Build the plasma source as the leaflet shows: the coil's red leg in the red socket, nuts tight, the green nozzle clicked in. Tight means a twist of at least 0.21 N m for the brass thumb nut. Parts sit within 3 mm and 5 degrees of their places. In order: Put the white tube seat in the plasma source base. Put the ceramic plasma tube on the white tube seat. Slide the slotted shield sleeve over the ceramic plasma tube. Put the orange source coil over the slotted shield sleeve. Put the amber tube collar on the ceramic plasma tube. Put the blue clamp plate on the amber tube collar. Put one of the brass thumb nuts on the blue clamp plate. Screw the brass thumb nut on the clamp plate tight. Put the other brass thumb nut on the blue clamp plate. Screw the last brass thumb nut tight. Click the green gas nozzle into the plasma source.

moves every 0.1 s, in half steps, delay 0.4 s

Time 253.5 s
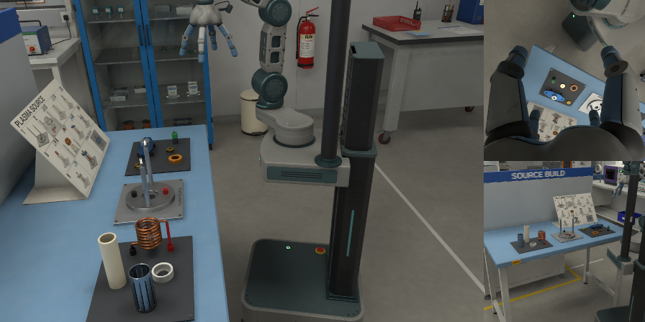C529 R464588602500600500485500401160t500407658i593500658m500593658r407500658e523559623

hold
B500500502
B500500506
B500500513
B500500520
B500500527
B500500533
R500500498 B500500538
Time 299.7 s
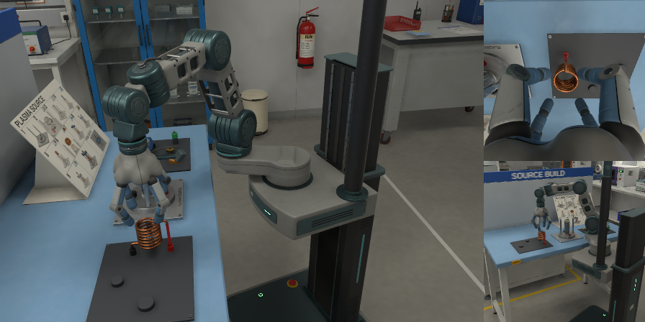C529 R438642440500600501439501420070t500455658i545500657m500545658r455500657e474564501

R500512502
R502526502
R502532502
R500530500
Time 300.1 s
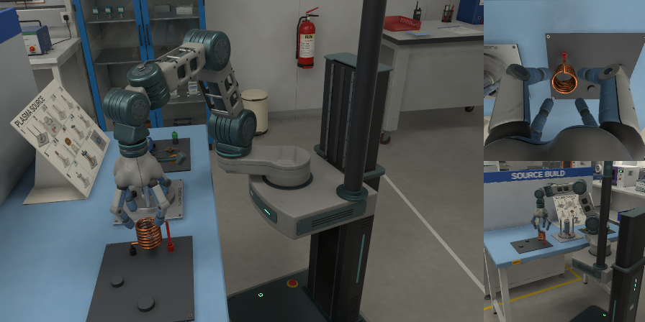C529 R438643440500600500440500420070t500455658i545500657m500545658r455500657e474564501

R500528500
R500524500
R500514500
hold
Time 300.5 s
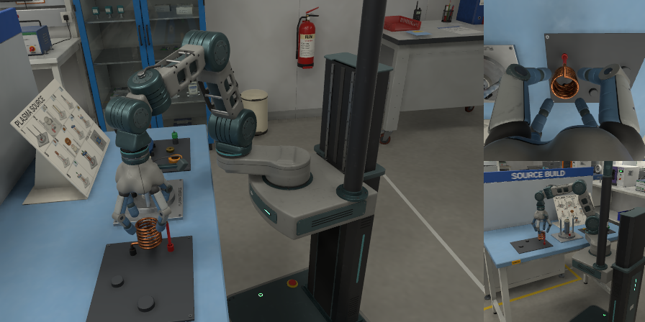C529 R438648440500600500440500420070t500455658i545500657m500545658r455500657e474564500

hold
Rt500505500i495500500m500495500r504500500
hold
Rt500505500i495500500m500494500r504500500
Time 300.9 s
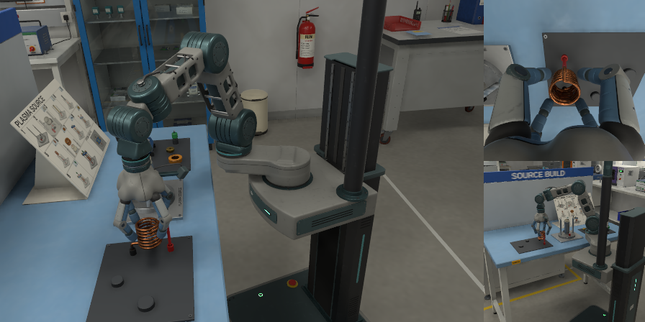C529 R438652440500600500440500420070t500455658i545500657m500545658r455500657e473565499

Rt500505500i495500500m500494500r504500500
Rt500505500i495500500m500495500r504500500
Rt500505500i495500500m500494500r504500500
Rt500500499i495500500m500499499r504500500
Rt500503499i497500499m500495498r503500499
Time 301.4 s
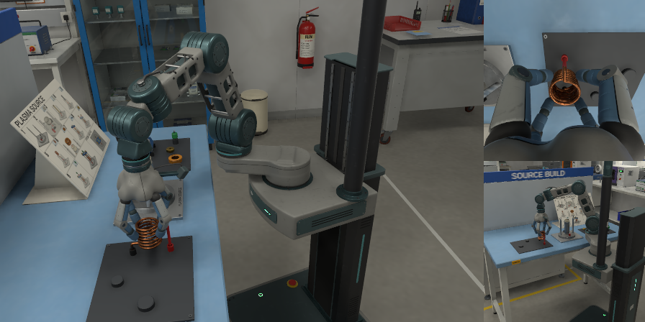C529 R438652440500600500440500420061t500460658i541500657m500540658r458500657e473565499

Rt500508497i490500497m500488496r510500497
Rt500513496i484500494m500481494r517500495
Rt500514496i482500493m500479493r518500494
Rt500513496
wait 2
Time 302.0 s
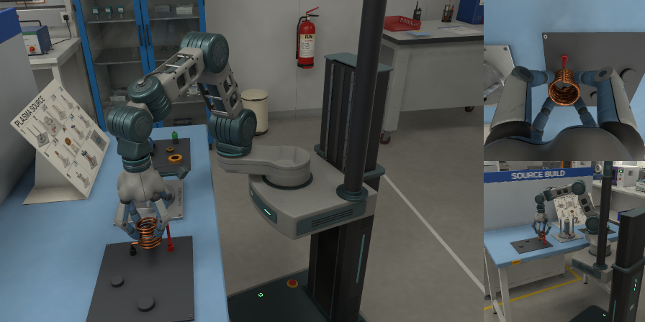C529 R438652440500600500440500420054t500464657i535500657m500536658r462500657e473565499

R500482500
R498460502
R496436514
R493422530
R489416548
R485418560
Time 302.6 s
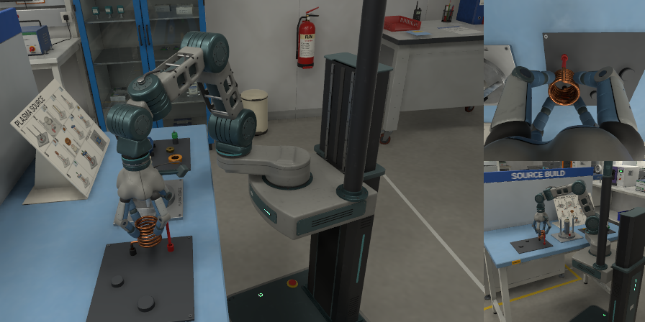C529 R438650440500600500440500420053t500464657i535500657m500536658r462500657e473565500

R485420566
R485422566
R483428572
R479436578
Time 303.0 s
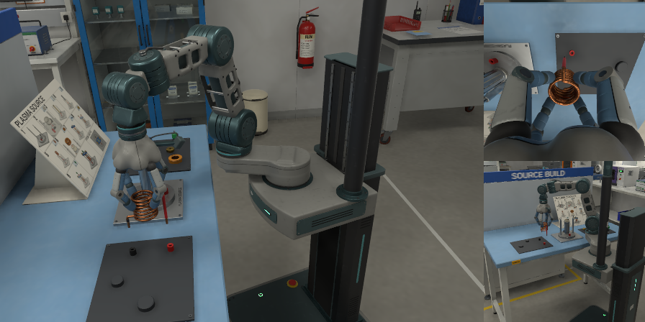C529 R437634447500600500440500420053t500464657i535500657m500536658r462500657e476562506

R480448586
R478460592
R478476596
R476490598
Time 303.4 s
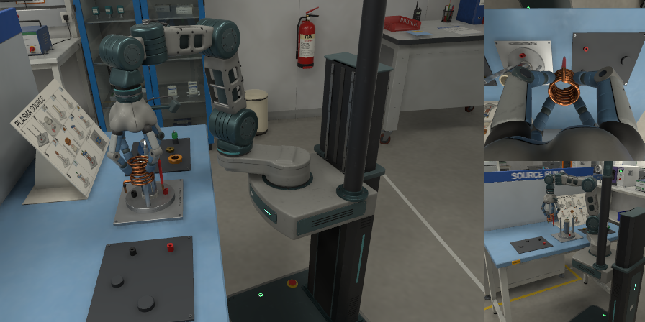C529 R433618462500600500440500420053t500464657i535500657m500536658r462500657e479560516

R478504594
R479512584
R487522558
R493524532
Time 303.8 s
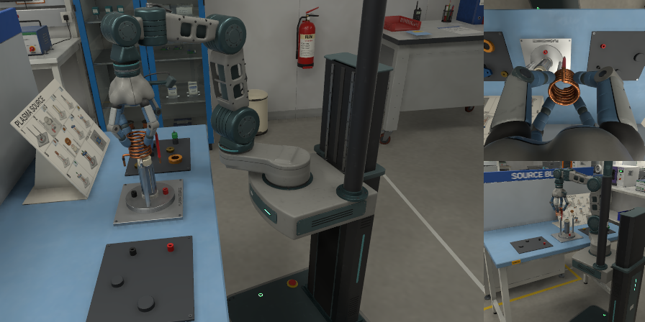C529 R429611482500600500440500420053t500464657i535500657m500536658r462500657e483559526

R496514512
R500502504500500500500
R500498500
hold
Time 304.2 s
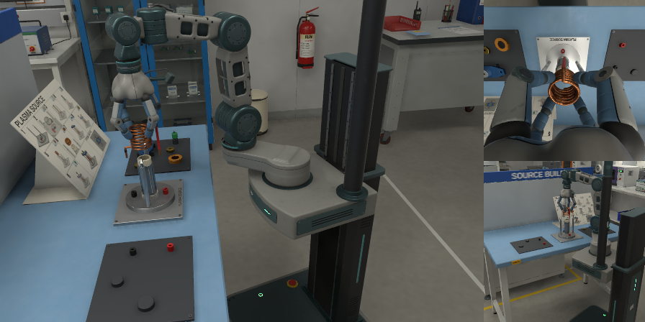C529 R425615497500600500440500420053t500464657i535500657m500536658r462500657e487559533

hold
R500514498
R500532498
R500542498
R502542498
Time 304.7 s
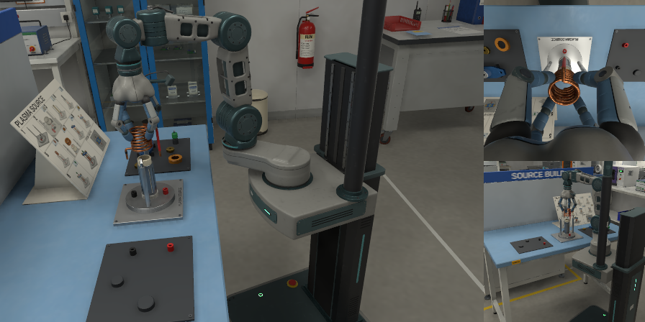C529 R425616498500600500440500420053t500464657i535500657m500536658r462500657e487559534

R502542498
R500542500
R500546502
R500550502
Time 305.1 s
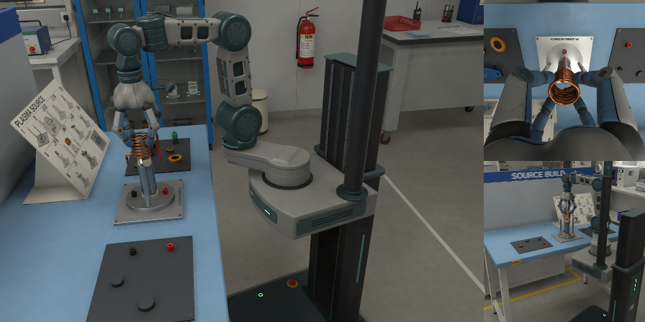C529 R425622498500600500440500420053t500464657i535500657m500536658r462500657e487559534

R500552500
R500550500
R500538500
R500524500e492504504
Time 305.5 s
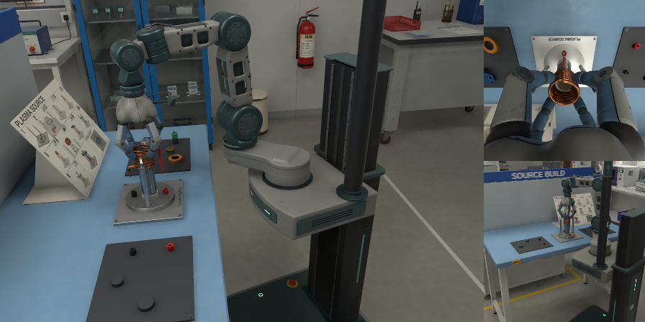C529 R425631497500600500440500420053t500464657i535500657m500536658r462500657e487559534

R500518500
R502518502t500512496m499480493r518500493
R500518500
R500516500
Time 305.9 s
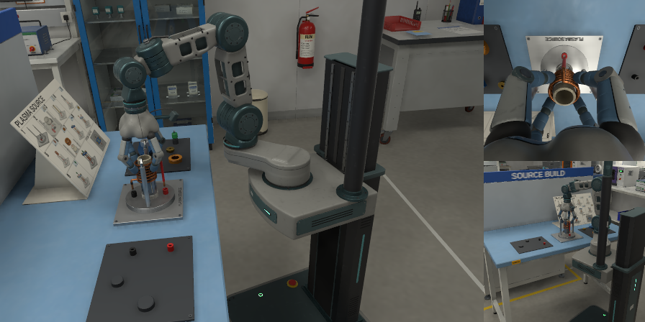C529 R425642497500600500440500420053t500464657i535500657m500536658r462500657e485559533

R500510500
hold
hold
Rm499480493r518500494
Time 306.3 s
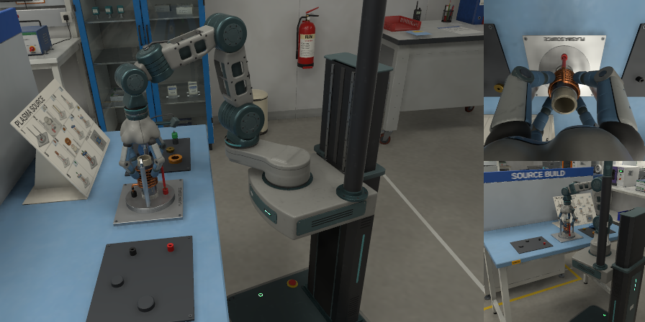C529 R425646497500600500440500420053t500464657i535500657m500536657r462500657e484560534

Rm499480493
Rt500506498i491500497m499490497r509500497
Rt500500499i501500500m500499500r500500499
Rt500498500i502500500m500502500r498500500
Rt500496500i504500500m500504500r496500500
Rt500493501i508500500m500508500r493500501
Rt500493500i508500500r493500500
Rt500496500i505500500r497500500
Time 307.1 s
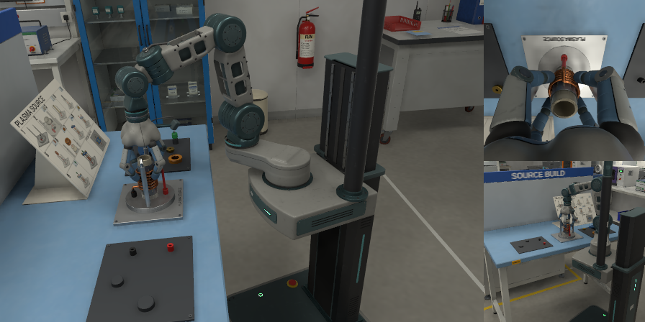C529 R425647497500600500440500420056t500463657i536500657m500537658r461500657e484560533

hold
R500490500
R500472500
R500446502
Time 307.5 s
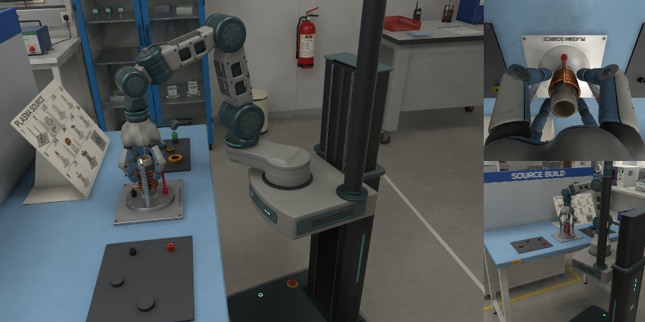C529 R425647497500600500440500420070t500456657i544500657m500544658r455500657e483560533

R500420504
R502406514
R504402526
R507414550t500505500i495500500m500494499r504500500
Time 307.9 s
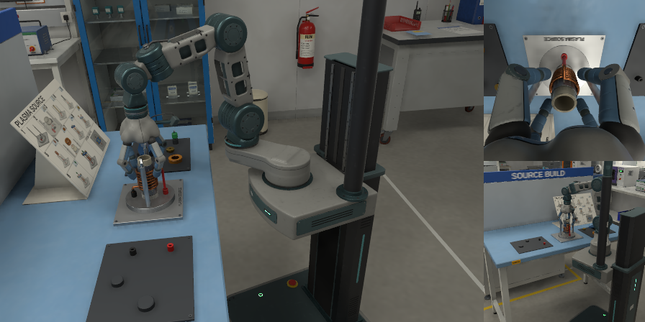C529 R425643497500600500440500420071t500455657i545500657m500545658r455500657e484560534

R509434574
R512464592r504500500
R512492602t500501500i499500500m500499500r501500500
R512518602t500504499i494500499m500494499r505500499
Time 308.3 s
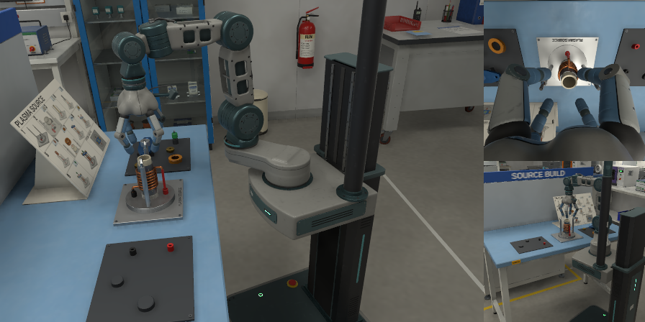C529 R426624502500600500440499420071t500455657i545500657m500545658r455500657e489559536

R512538596t500501500i499500500m500499500r502500500
R512554588t500502499i496500499m500496499r503500499
R509568580t500499501i502500501m500502501r500500501
R509576572
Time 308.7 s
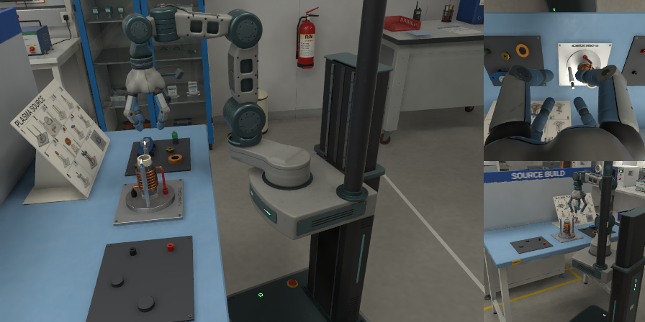C529 R428618521500600500440499420061t500460657i540500657m500540657r459500657e496559542

R509582566r499500501
R509586562i501500500e496500520
R507588562
R507586558
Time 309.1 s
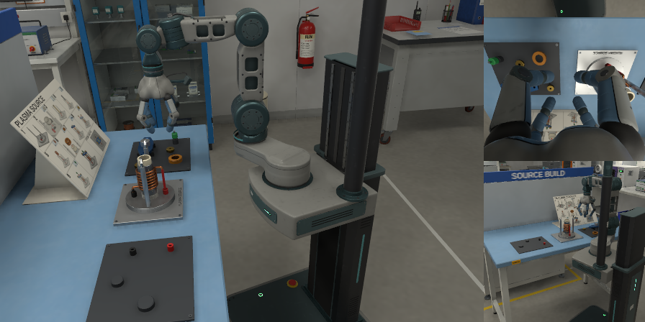C529 R431630539500600499440500420058t500461657i538500657m500538657r461500657e501559548

R507582552
R505570540
R504552526
R502530512
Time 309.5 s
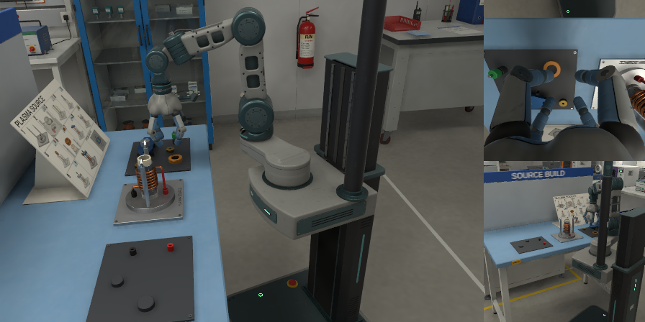C529 R432649552501600500440500420060t500461658i539500658m500539658r461500657e500559551

R500512504
R500502500
hold
hold
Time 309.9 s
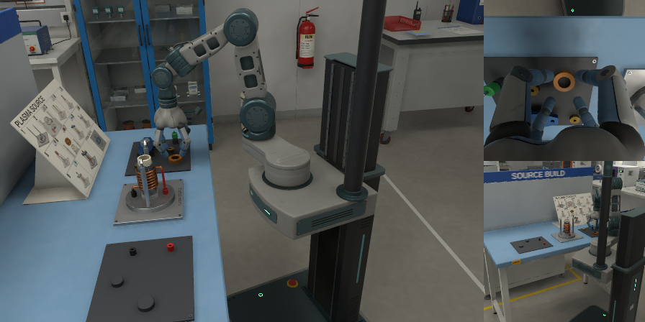C529 R433662560500600500440500420060t500461658i539500657m500539658r461500657e495560554

hold
hold
R500512498
R500524498
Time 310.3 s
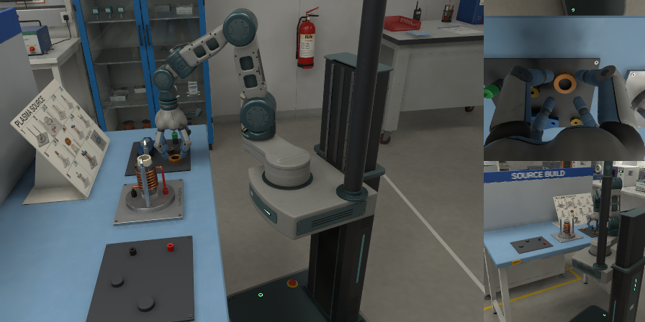C529 R434663560500600500440500420060t500461658i539500657m500539658r461500657e495560554

R500528498
R500524500
hold
R500504500
hold
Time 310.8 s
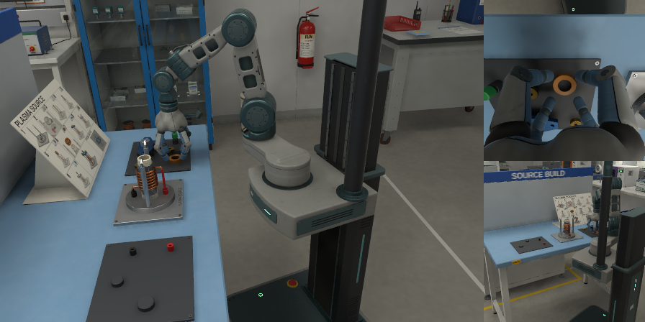C529 R433665560500600500440500420060t500461658i539500657m500539658r461500657e493560554

Rt500506500i495500500m500495500r505500500
hold
Rt500506500i495500500m500495500r505500500
Rt500506500i495500500m500495500r505500500
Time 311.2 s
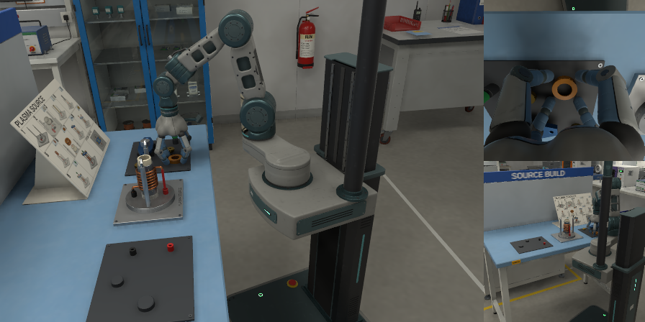C529 R433668560500600500440500420060t500461658i539500657m500539658r461500657e491561554

Rt500506500i495500500m500495500r505500500
Rt500503500i495500500m500494500r505500500
Rt500502499i499500500m500498499r501500500
Rt500505498i494500498m500493497r505500498
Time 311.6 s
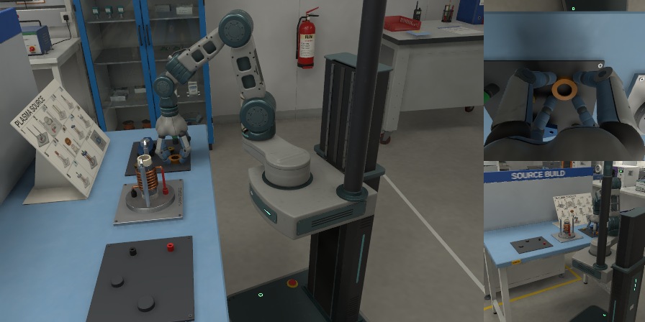C529 R433668560500600500440500420048t500467658i534500657m500534658r466500657e491561554

Rt500509496i490500496m500488495r510500496
Rt500510496i487500495m500486495r513500495
hold
Rm500486495
Rr511500496
hold
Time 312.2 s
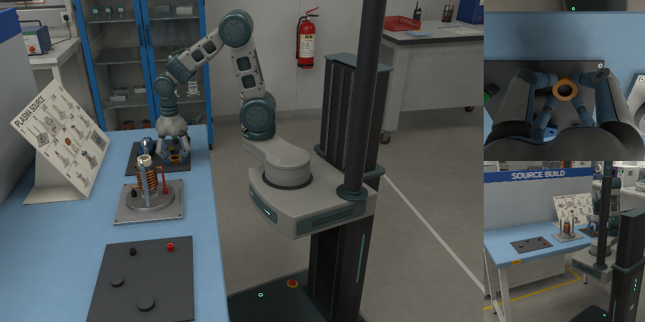C529 R433668560500600500440500420043t500471657i531500657m500533658r469500657e491561554

hold
R500478498
R498456492
R496430474
R493416456
R493408444
R493406438
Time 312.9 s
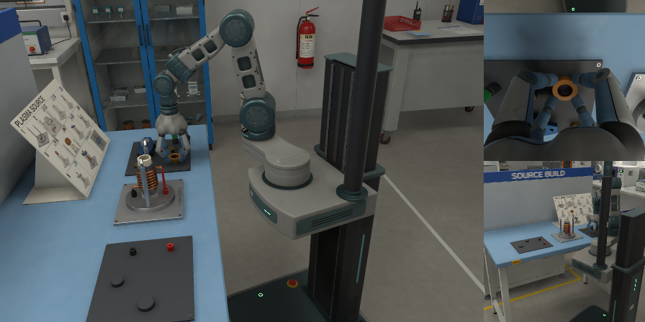C529 R433665559500600500440500420043t500471657i531500657m500532658r469500657e492560554

R491404436
R491406436e506500492
R491410432
R491414428
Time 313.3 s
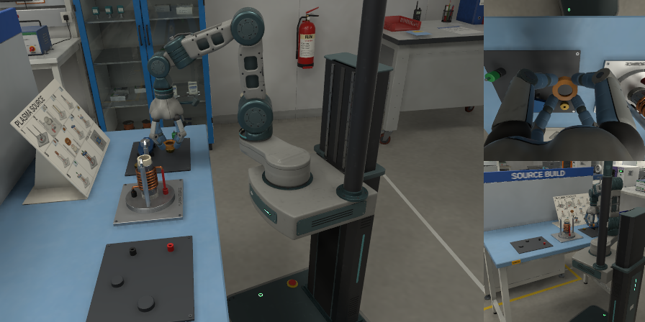C529 R432648550499600500440500420043t500471657i531500657m500532658r469500657e500559551

R488426414
R486442404
R486462396
R484480390
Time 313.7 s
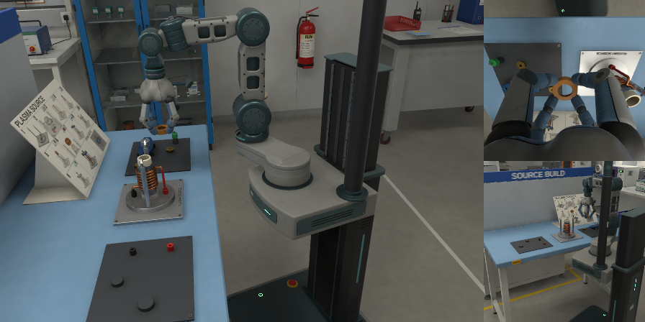C529 R430628537499600500440500420043t500471657i531500657m500532658r469500657e502559549

R484498390
R486512400
R491522430
R495526460
